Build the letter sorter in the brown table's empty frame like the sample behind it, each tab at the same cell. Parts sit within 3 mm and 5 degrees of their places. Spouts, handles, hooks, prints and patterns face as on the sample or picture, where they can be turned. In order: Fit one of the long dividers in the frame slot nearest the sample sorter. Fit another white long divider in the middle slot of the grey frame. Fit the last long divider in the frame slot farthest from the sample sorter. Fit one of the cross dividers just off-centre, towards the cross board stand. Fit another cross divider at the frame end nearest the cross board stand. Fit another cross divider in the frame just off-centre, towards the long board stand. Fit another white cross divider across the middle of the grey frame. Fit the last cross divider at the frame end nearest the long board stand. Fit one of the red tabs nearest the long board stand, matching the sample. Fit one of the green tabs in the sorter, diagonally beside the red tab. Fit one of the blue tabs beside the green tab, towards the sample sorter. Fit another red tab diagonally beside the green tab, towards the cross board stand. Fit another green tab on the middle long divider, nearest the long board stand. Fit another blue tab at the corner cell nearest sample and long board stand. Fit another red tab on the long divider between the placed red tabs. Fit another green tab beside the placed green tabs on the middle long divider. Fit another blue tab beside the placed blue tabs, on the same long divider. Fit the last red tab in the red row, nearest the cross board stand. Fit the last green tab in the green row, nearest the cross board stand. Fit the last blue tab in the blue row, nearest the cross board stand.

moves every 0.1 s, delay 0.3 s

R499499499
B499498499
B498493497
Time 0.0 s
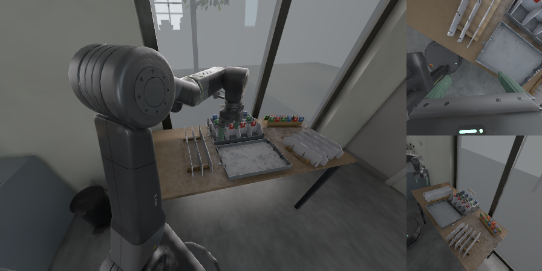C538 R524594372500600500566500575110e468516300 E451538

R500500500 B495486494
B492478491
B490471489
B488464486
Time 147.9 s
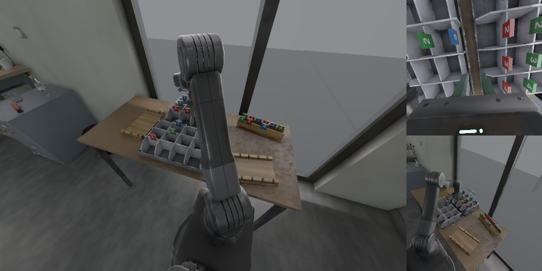C546 R484633425499600501536500593032e495528345 E519546

R553503503500503499500
R553503503500503499500
R553503504500503500500
R552503504500503500500
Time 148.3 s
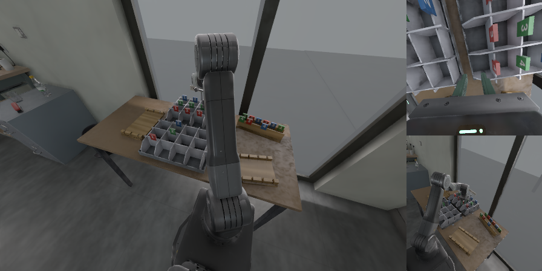C546 R507635427499600500540500591032e504528348 E519546

R552503504501503499500
R552503504501503499500
R552502504500503500500
R552503504500503500500
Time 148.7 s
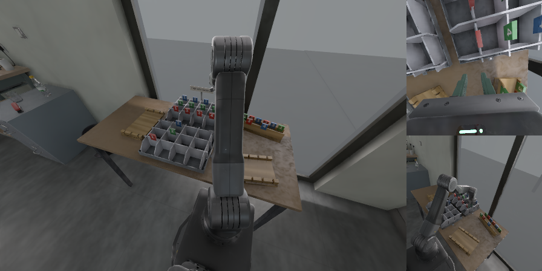C546 R530637429499600500544501590032e514530351 E519546

R552503504500502499500
R551504504500502499500
R546506504500503500500
R537508503
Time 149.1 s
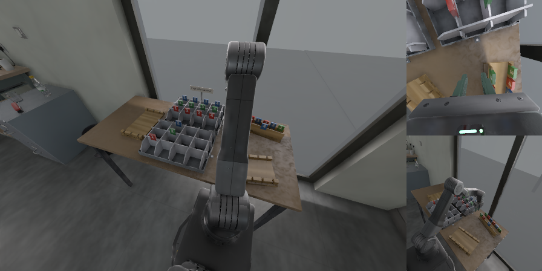C546 R553638431499600500548500587032e525534355 E519546

R522509501500501499500
R510508500
R502505499
R500501499
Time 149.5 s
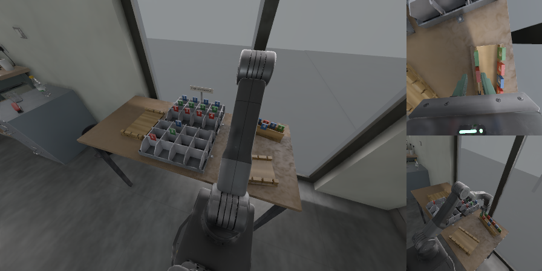C546 R572641433499600500551501586032e535540360 E519546

hold
hold
hold
hold
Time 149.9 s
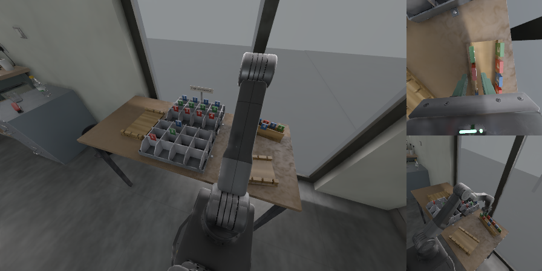C546 R575644433500600500552500586032e537542361 E519546

R499499500
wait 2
R499500499
R500505498
R500511498501499500500
R500518498
R500522499500499500500
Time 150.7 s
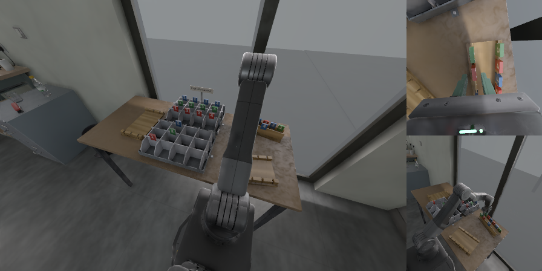C546 R575644434500600500552500586032e536542361 E519546

R500520499
R500514499
R500506499
R500502499
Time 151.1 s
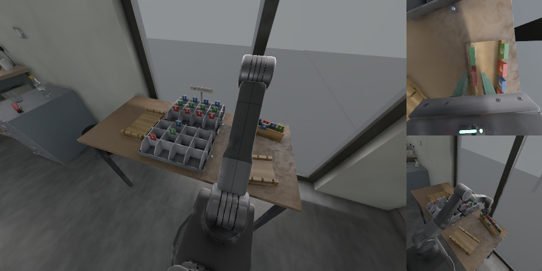C546 R575651433500600500550500586032e537545363 E519546

hold
R500499499500500500469
hold
hold
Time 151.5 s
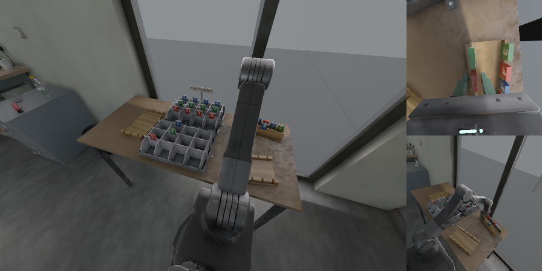C546 R575655433500600500550500586032e538546364 E519546

hold
hold
hold
hold
hold
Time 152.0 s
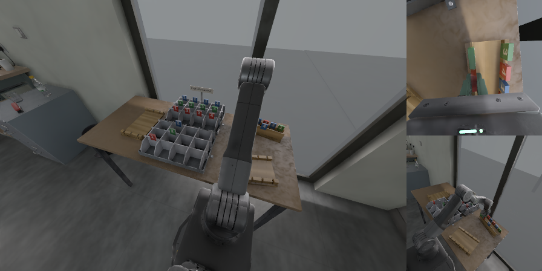C546 R575655433500600500550500586011e538546364 E519546

R499492499
R499483499
R499471499
R497464498
R483466491500499500500
R468475482500498500500
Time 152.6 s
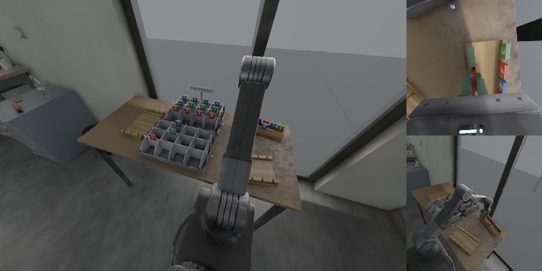C546 R575651433500600500550500586010e537545363 E519546

R457486477500498500500
R453495475500498500500
R451499474500497500500
R451499474500497501500
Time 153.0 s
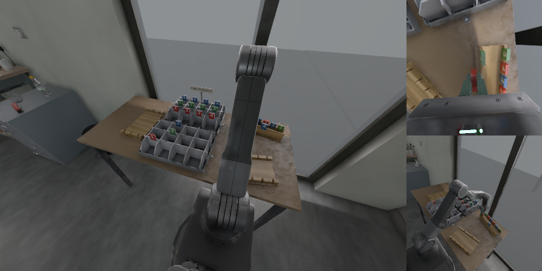C546 R565638428500600501549499587010e532536356 E519546

R451499474500497501500
R452499474
R452499474500498500500
R452499474500497500500
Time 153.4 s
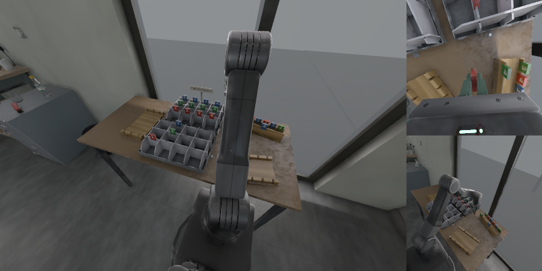C546 R544638418500600501545499589010e522527346 E519546

R452499474499497501500
R452499474499497501500
R452499474500497501500
R452499474500497500500
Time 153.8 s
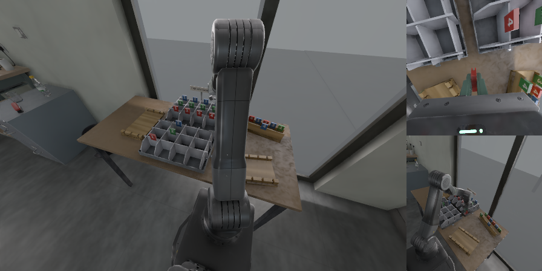C546 R523637407500600501542499591010e512520337 E519546

R452499474500497500500
R451499475500497501500
R452499474
R452499474500498501500
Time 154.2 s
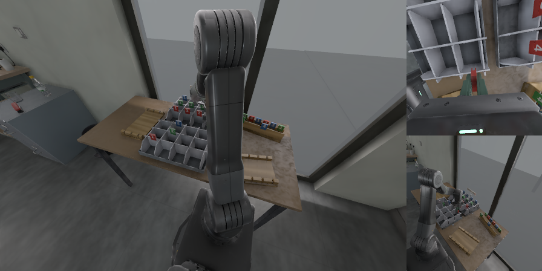C546 R502637396500600500538499593010e504517328 E519546

R452499474500497501500
R453500475500497501500
R459505478
R467511482499498500500
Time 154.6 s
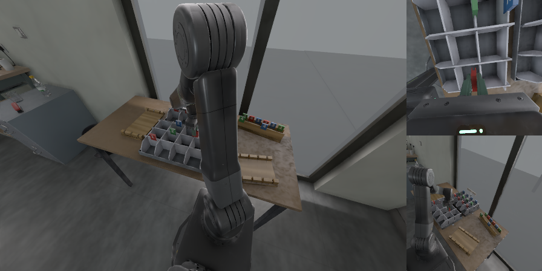C546 R481637385500600501534499594010e498514320 E519546

R481514490
R494513497
R500507500500500501500
hold
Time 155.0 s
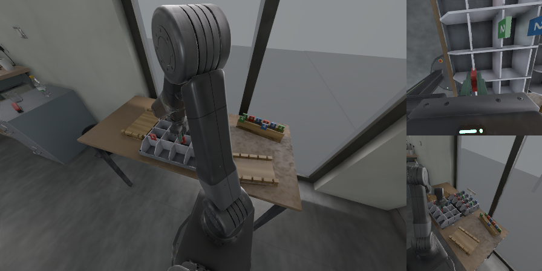C546 R465640376500600500531500595010e491515317 E519546

hold
hold
hold
R502500499
R503500500
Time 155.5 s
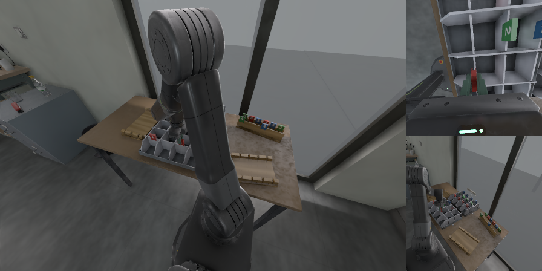C546 R464643376499600500531500595010e488516318 E519546

hold
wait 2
R501503500
R501506502
R501508501
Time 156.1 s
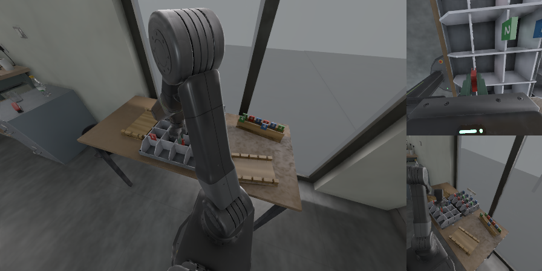C546 R464643376499600500531500595010e489516319 E519546

R501507500
R501508500
R501509500
R501510499
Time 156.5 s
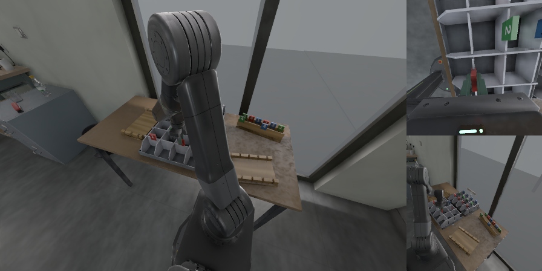C546 R464646377499600500531500595010e487517320 E519546

R501510499
hold
R501503499
hold
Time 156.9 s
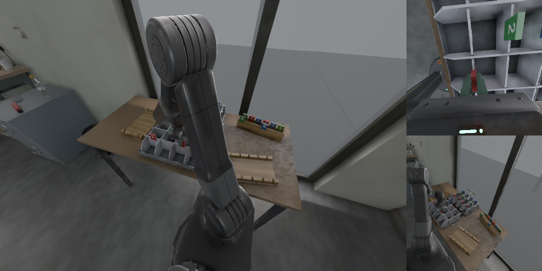C546 R464649377499600500531500595010e486518323 E519546

hold
R501500500
hold
hold
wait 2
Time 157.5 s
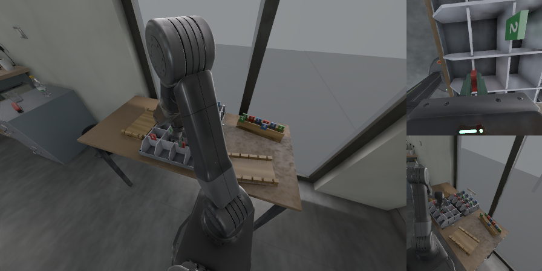C546 R464650377499600500531500595010e485519323 E519546

hold
hold
hold
hold
R501499499500500500521
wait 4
R501500500
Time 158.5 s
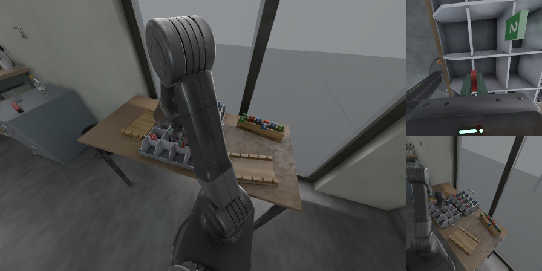C546 R464650377500600500531500595010e485519323 E519546

R500497500
R500491500
R501479499
R503464499
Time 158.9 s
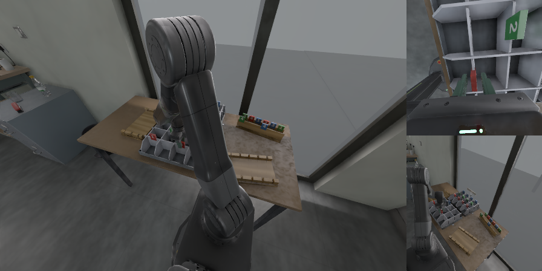C546 R464650377500600500531500595031e485519323 E519546

R514463502501501500500
R533475509
R546490513500502500500
R551499515
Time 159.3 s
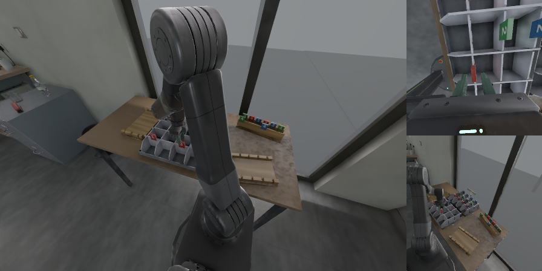C546 R465639377499600500531500595031e490515318 E519546

R552503515500502500500
R552504514
R552504514500502499500
R552504515500502499500
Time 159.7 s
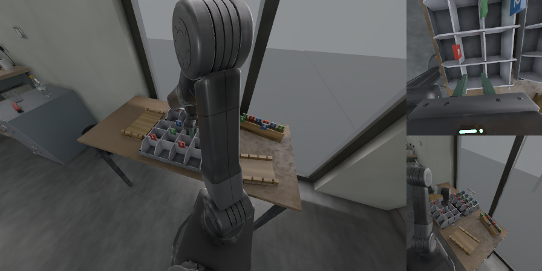C546 R485635383499600501534500594031e498513316 E519546

R553504515500502499500
R553504515
R552504514500501499500
R552504515500502499500
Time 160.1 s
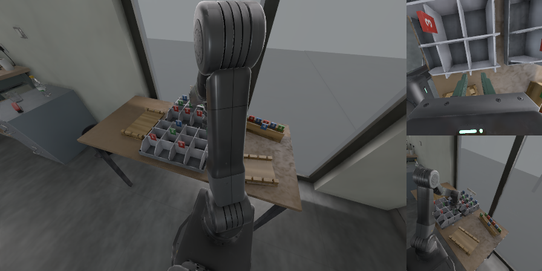C546 R507637389499600500536500593031e505514321 E519546

R552503515
R551503514501502500500
R551504514501502500500
R552504514500502499500
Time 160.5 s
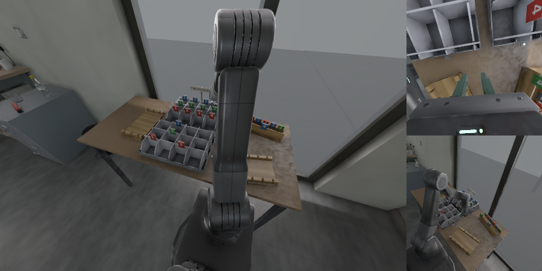C546 R529639396499600500539500592031e513517329 E519546

R552503514500502499500
R551503514500502499500
R551503514500502499500
R550503514
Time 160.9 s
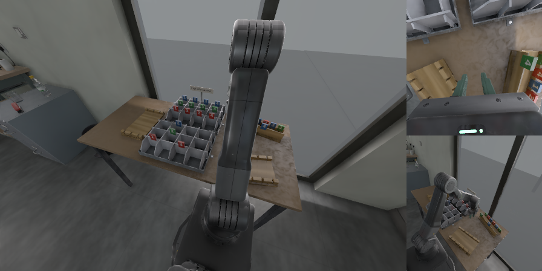C546 R552640402499600500541500591031e523521337 E519546

R550503514501502500500
R551503514
R551503514500502499500
R551503514500502499500
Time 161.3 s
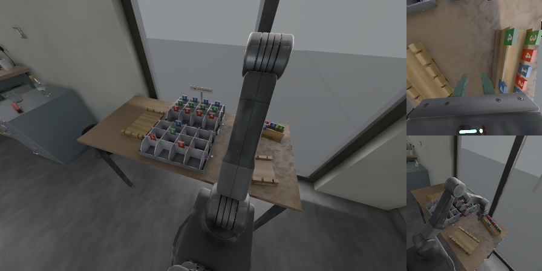C546 R574642409499600500543500590031e534527344 E519546

R550503514500502499500
R550503514500502500500
R550503515
R551504514501502499500
